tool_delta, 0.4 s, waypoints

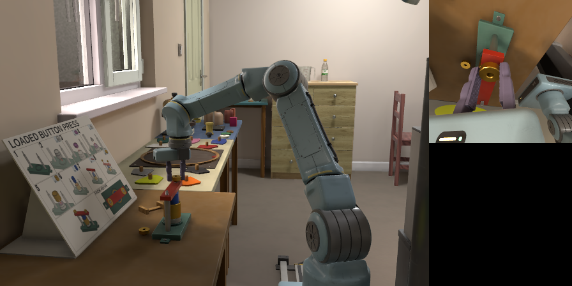R -104 351 1279, 0 100 0, 94 0 35, 29. Camera 491, 0 19 98, 100 1 0

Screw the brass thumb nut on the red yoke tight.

R490494500500500596493
